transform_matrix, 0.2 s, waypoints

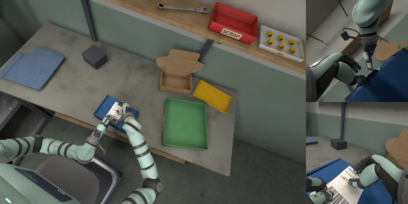R 520 12 935, -4 60 -80, 96 26 15, 25, tips 12 21 104, 18 59 105, 4 58 105. L 432 10 949, 88 9 -47, -47 -5 -88, 18, tips 13 -24 104, 18 -55 105, 3 -55 105. Base. Camera 277 -215 1757, 42 9 -90, 49 -86 15
right matrix: -0.293 0.956 -0.037 0.520 0.757 0.255 0.601 0.012 0.584 0.148 -0.798 0.935; gripper: 0.025; thumb: 0.012 0.021 0.104; index: 0.018 0.059 0.105; middle: 0.004 0.058 0.105
left matrix: 0.103 -0.469 0.877 0.432 -0.995 -0.050 0.090 0.010 0.002 -0.882 -0.472 0.949; gripper: 0.018; thumb: 0.013 -0.024 0.104; index: 0.018 -0.055 0.105; middle: 0.003 -0.055 0.105
base: 0.000 0.000 0.000

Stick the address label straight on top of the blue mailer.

right matrix: -0.286 0.957 -0.042 0.521 0.761 0.254 0.597 0.012 0.582 0.139 -0.801 0.928; gripper: 0.035; thumb: 0.010 0.016 0.105; middle: 0.002 0.067 0.108
left matrix: 0.104 -0.470 0.876 0.426 -0.995 -0.051 0.090 0.009 0.003 -0.881 -0.473 0.948; thumb: 0.014 -0.024 0.104; index: 0.018 -0.054 0.105
